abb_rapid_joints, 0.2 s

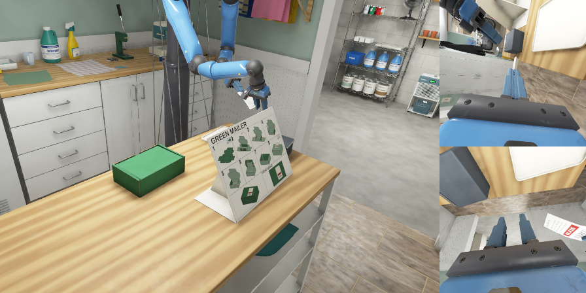R joints -6 26 80 26 -102 -82, 587 -65 185, 0 44 -90, -100 -7 -3, 30. L joints -53 -27 121 -52 -47 157, 388 16 196, 88 -23 -41, -43 -4 -90, 0. Torso joints 818. Base. Camera 1361 -1239 711, -57 66 -48, 73 68 8
T_ROB_R: MoveAbsJ [-5.9,26.4,79.8,26.4,-102.0,-82.2], vmax, fine, tool0;
T_ROB_R: g_MoveTo 29.9;
T_ROB_L: MoveAbsJ [-53.3,-27.3,121.2,-51.5,-46.8,157.1], vmax, fine, tool0;
T_ROB_L: g_MoveTo 0.3;
Set_torso [817.7];
Set_base [0.0,0.0,0.0];

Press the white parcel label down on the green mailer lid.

T_ROB_R: MoveAbsJ [-5.5,26.2,80.0,26.7,-102.2,-82.5], vmax, fine, tool0;
T_ROB_L: MoveAbsJ [-54.1,-27.0,121.0,-51.9,-47.6,157.3], vmax, fine, tool0;
T_ROB_L: g_MoveTo 0.0;
Set_base [-1.7,-11.2,0.0];
